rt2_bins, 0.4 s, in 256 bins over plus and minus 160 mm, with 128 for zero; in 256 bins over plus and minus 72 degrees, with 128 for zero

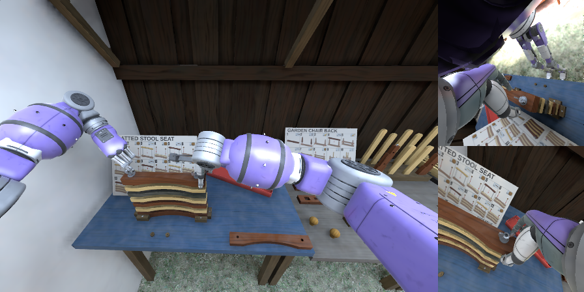R 476 77 1069, 0 14 -99, 100 1 0, 36, tips 15 12 124, 16 82 125, 6 44 74, -10 40 66. L 477 336 1119, 21 -16 -97, 63 78 0, 30, tips 15 -15 124, 15 -78 126, 6 -44 74, -10 -40 66. Base. Head 2 33. Camera 101 3 1449, 84 3 -55, 4 -100 0

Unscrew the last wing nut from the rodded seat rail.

0 127 127 128 128 128 128 204 128 138 128 128 118 128 128 128 128 128 128 128 128 128 119 128 128 128 219 128 119 128 128 139 128 128 128 128 128 128 128 128 128 128 128 128
